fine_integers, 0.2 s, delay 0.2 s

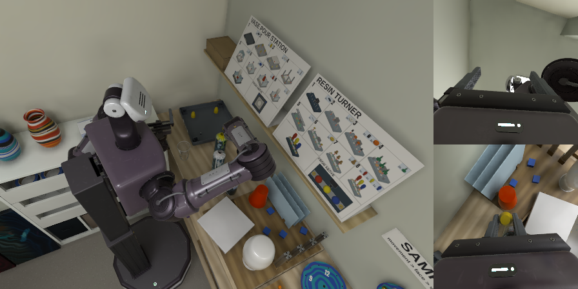R 515 -186 223, 23 -36 -91, -84 -54 0, 29. L 231 185 429, 0 0 100, -95 32 0, 110. Base. Camera -49 -537 1174, 42 47 -78, 81 -58 9
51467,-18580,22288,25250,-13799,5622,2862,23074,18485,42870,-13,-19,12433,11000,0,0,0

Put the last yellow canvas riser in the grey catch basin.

51473,-18557,22301,25249,-13798,5633,0,23067,18532,42866,-24,-14,12433,11000,202,1600,2259
